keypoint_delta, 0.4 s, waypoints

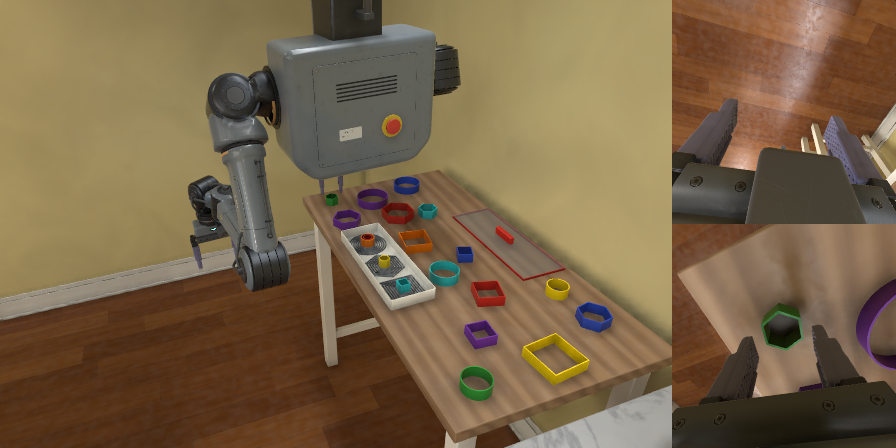R -57 832 1670, 0 100 0, 99 0 13, 57. L -368 781 1169, 0 100 0, 92 0 39, 94. Base. Camera 1753, -2 51 86, 100 5 0

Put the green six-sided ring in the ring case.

R499501503500501502500501502 L501500500500500500500501500 B500500500
